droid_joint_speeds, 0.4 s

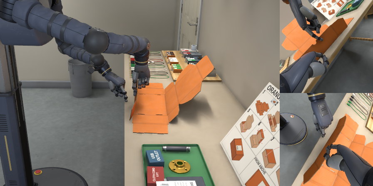R joints 72 18 -93 75 77 -74 -27, 525 -73 940, -4 -55 -84, 5 84 -55, 0, tips 33 79 94, 29 110 121, 5 40 64, -10 38 59, -22 38 54. L joints 6 26 -47 108 0 -55 34, 427 61 847, 9 -5 -99, -92 37 -10, 0, tips 32 -78 95, 24 -98 125, 6 -40 64, -10 -37 59, -22 -37 55. Torso joints 835. Base. Camera 523 -1393 1505, 1 92 -40, 100 0 3

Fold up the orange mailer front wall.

[-0.09, -0.04, -0.02, -0.14, -0.05, 0.09, -0.09, 1.00, 0.000, 0.000, 0.000, 0.000, 0.000, 0.000, 0.000, 0.000, 0.000, 0.000, 0.000, 0.000, 0.000, 0.000, 0.000, 0.00, -0.01, 0.00, 0.00, 0.00, -0.02, 0.00, 1.00, 0.000, 0.000, 0.000, 0.008, -0.021, -0.008, 0.000, 0.000, 0.000, 0.000, 0.000, 0.000, 0.000, 0.000, 0.000, 0.001, 0.000, 0.000, 0.000]
